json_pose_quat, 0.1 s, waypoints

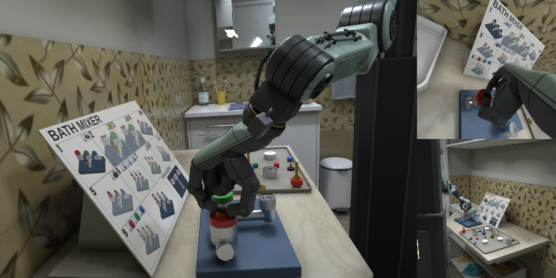R 747 -138 99, 0 0 -100, 6 -100 0, 8, tips 23 36 129, 24 73 131, 8 53 78, -13 50 69. Base. Camera 1104 140 337, -75 -62 -23, -63 78 -7
{"arm": {"position": [0.747, -0.138, 0.099], "rotation": [0.001, -1.000, -0.031, 0.000], "gripper": 0.008, "thumb": [0.023, 0.036, 0.129], "index": [0.024, 0.073, 0.131], "middle": [0.008, 0.053, 0.078], "ring": [-0.013, 0.050, 0.069]}, "base": [0.000, 0.000, 0.000]}

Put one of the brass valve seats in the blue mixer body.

{"arm": {"position": [0.747, -0.138, 0.096], "thumb": [0.023, 0.035, 0.129], "index": [0.024, 0.074, 0.131]}}
